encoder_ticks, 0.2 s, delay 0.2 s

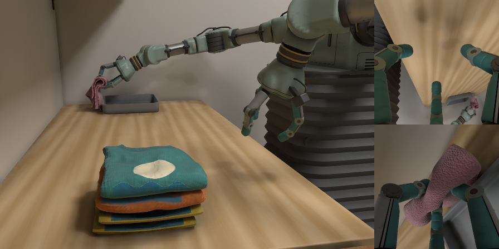R joints 77 52 -87 56 82 -21 -162, 768 -495 108, 88 1 -48, -48 1 -88, 10, tips 0 -17 145, 8 5 143, -10 7 144. L joints 116 75 -122 131 -106 68 64, 392 280 104, 20 -33 -92, 87 50 1, 79, tips 0 48 147, 41 -24 147, -41 -24 147. Torso joints 263. Base. Camera 681 962 289, -18 -95 -24, -98 18 0
2927,2642,1056,2689,2984,1808,202,10,0,-17,145,8,5,143,-10,7,144,3369,2901,665,3536,844,2824,2780,79,0,48,147,41,-24,147,-41,-24,147,263,0,0,2048

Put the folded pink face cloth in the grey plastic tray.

2901,2692,1066,2782,2853,1803,338,0,0,-4,138,-6,-3,135,5,-3,134,3369,2901,666,3536,844,2824,2780,80,0,48,147,41,-24,147,-41,-24,147,263,0,0,2048
